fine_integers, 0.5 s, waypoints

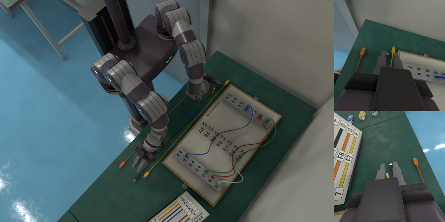R 337 -400 107, -1 -80 -60, -100 5 -5, 22. L 335 215 110, 0 81 -59, 100 4 6, 22. Base. Camera 713 -429 1305, -35 26 -90, 75 66 -10
33696,-40029,10708,16074,-17359,8547,2177,33526,21516,10988,-16050,-17213,-8776,2177,0,0,0

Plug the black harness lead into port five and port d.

33899,-43466,2096,16662,-16675,8217,2177,33904,24424,2257,-16551,-16610,-8341,2177,-22,-4,-1
